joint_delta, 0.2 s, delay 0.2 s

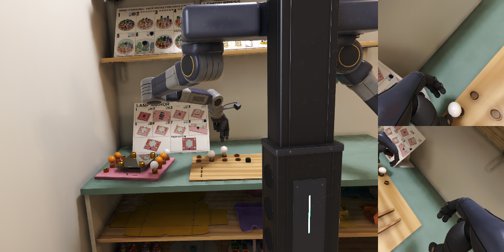R joints 89 45 -64 123 60 -85 -4, 417 -312 254, 14 4 -99, 96 26 14, 50, tips 15 14 124, 24 79 126, 6 79 125, -10 41 66, -22 39 60. L joints 30 72 -100 81 48 -47 44, 575 60 104, 0 0 -100, -92 40 0, 42, tips 15 -18 124, 24 -75 126, 6 -75 125, -10 -40 66, -21 -39 59. Torso joints 620. Base. Camera -800 316 460, 98 -6 -20, -8 -100 -6

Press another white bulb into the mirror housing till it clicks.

R500500500500500500500499t500500500i501500500r500500500l500500500 L502481493490484514499499t500500500i500500500m500500500r500501500l500500500 B500500500
